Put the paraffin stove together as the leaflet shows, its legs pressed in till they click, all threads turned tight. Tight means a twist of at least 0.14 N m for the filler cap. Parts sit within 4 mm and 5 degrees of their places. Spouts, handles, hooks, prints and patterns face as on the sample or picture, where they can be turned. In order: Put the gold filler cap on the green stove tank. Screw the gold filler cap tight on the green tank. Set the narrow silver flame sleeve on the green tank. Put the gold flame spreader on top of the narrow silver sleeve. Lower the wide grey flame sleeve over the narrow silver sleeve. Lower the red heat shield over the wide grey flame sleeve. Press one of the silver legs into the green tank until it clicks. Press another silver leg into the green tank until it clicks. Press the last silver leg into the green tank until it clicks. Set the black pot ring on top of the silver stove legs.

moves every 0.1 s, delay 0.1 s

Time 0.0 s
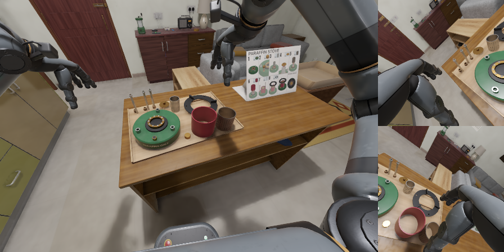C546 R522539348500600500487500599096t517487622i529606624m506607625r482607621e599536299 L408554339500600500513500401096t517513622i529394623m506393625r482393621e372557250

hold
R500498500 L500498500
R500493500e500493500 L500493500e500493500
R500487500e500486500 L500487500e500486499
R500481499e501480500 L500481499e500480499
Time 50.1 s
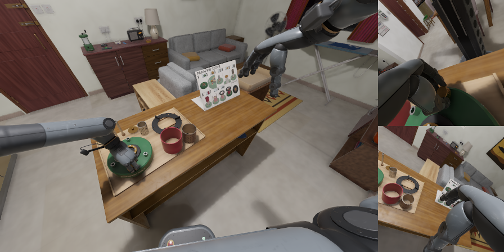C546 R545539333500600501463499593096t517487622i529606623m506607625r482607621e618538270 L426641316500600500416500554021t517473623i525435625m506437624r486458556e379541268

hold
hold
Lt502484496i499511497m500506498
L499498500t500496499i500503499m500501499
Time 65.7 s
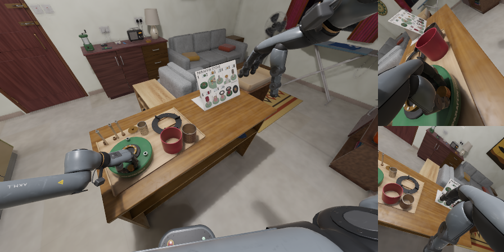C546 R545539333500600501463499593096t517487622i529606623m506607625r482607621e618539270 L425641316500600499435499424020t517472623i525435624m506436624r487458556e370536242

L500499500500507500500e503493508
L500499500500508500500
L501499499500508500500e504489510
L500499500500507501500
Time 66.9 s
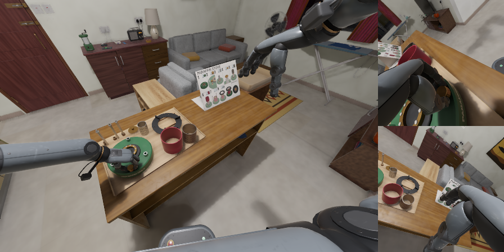C546 R545539333500600501463499593096t517487622i529606623m506607625r482607621e618539270 L425641316499600500407499464020t517472623i525435624m506437624r486457556e374531252

L501499500500512500500
L501499500500509500500
L500499499500508500500
L500499499500508500500e502500506
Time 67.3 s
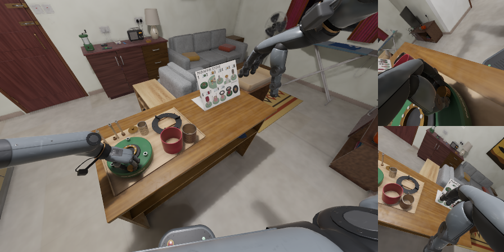C546 R545539333500600501463499593096t517487622i529606623m506607625r482607621e618539270 L425641316500600500402500481020t517472623i525435624m506437624r486457556e374534254

L500499500500508500500
L500500500500499500500
hold
hold
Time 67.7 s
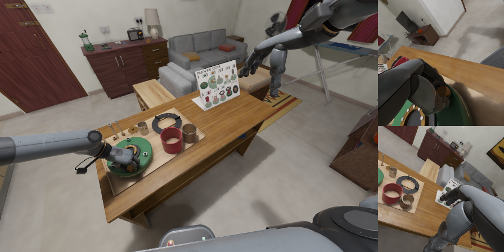C546 R545539333500600501463499593096t517487622i529606623m506607625r482607621e618539270 L425641316500600500401500485020t517472623i525435624m506437624r486457556e374535255

hold
Lt500475492
hold
L500499500500504500500
L501498500500507500500
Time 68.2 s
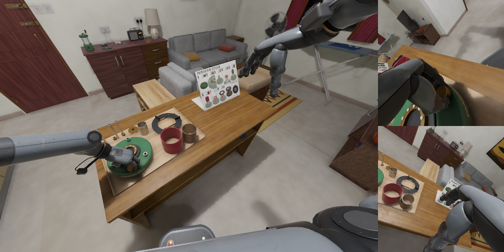C546 R545539333500600501463499593096t517487622i529606623m506607625r482607621e618539271 L425641316500600500401500485020t517472623i525435624m506437624r486457556e374534255

L501498500500509501500
L501498500500510501500
L500500499500497500500
L500500499
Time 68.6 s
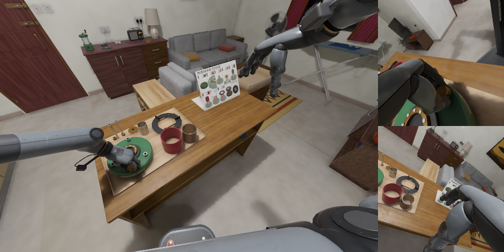C546 R545539333500600500463499593096t517487622i529606623m506607625r482607621e618539270 L425641316500600500400500496020t518473623i525435624m506437624r486457556e375535257

hold
hold
hold
L500499500500503500500t500474490i499514495
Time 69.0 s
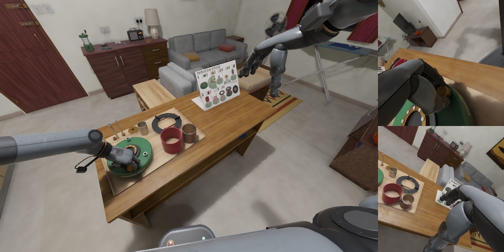C546 R545539333500600501463499593096t517487622i529606623m506607625r482607621e618539270 L425641316500600500401500490020t517472623i525435624m506437624r486457556e374535256

L500499499500505500500t500472490i499515495m500512495
L500500499500506500500
L500500499500506500500
L500500500500500500500
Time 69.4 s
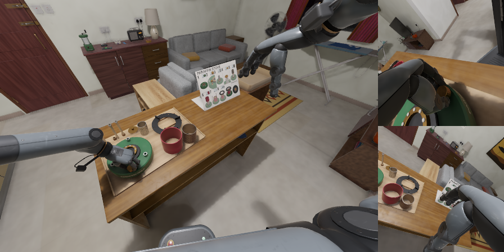C546 R545539333500600501463499593096t517487622i529606623m506607625r482607621e618539270 L425641316500600500400500496020t517472623i525434624m506437624r486457556e374536257

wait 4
Lt499473490
L500499500t499487496i500507498m500506498
L500498500t500501500i500499500m500500501
Lm500499500
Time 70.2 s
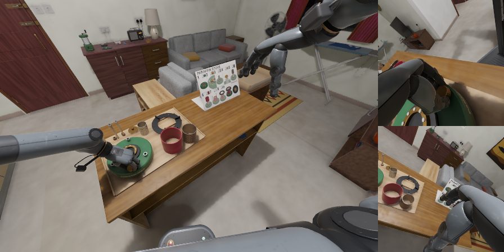C546 R545539333500600501463499593096t517487622i529606623m506607625r482607621e618539270 L425641316500600500400500495021t517473623i525434625m506437625r486457556e374536256

L500497499t500502500i500499500m500498500
L500491499t500502500i500499500m500498499
L500484502500499500500t500503500i500497500m500497499
L499479513500494500500t500508500i501491500m500489499r500502504
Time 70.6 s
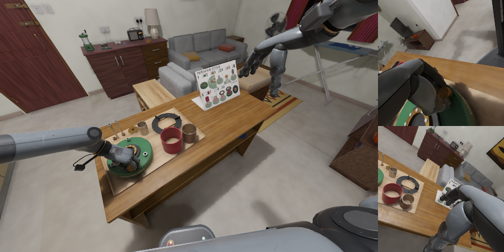C546 R545539333500600501463499593096t517487622i529606623m506607625r482607621e618539270 L425638316500600500400500495026t517475623i525432625m506434625r486457556e374535256

L499478525500487500500t500512500i501486500m500485500r500503506
L499481537500481500500t500516500i502483500m500482500r500502507
L499485545500477500500t500518500i502482500m500482500r500501506e507494515
L498489549500475500500t499516500i501485500m500484500r500500504e510493521
